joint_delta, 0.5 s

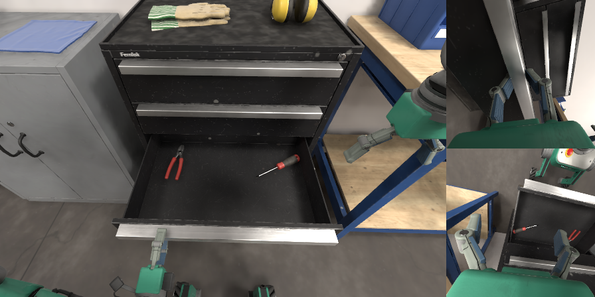R joints 158 19 9 130 -38 -35 34, 371 -295 384, 0 0 -100, 0 100 0, 116. L joints 25 34 69 109 -73 102 21, 305 170 120, 100 0 2, -2 0 100, 20. Torso joints 207. Base. Head 2 49. Camera 120 2 702, 65 2 -76, 3 -100 0

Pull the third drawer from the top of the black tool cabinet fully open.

R500500500499500499500500 L442514533519459485475480 B500500500
